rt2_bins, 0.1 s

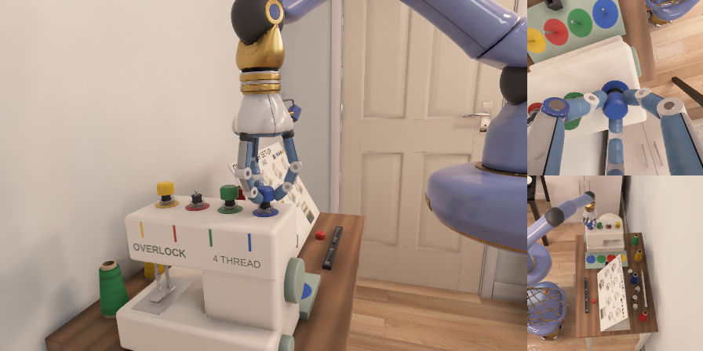R 491 283 275, 0 -1 -100, -68 74 -1, 23, tips 0 -19 146, 17 8 146, -16 10 146. Base. Camera 325 742 414, 33 -91 -23, -94 -33 -4

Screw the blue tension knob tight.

0 128 128 128 128 127 85 241 128 128 128 128 128 128 128 128 128 128 128 128
